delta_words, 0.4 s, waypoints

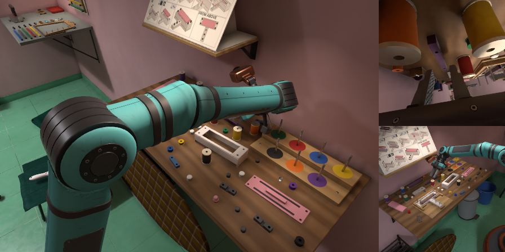R 154 543 729, -47 68 56, -77 0 -64, 28. Camera 588, -2 63 78, 100 3 0

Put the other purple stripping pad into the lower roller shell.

R left 15 down 22 away 18 tipaway 0
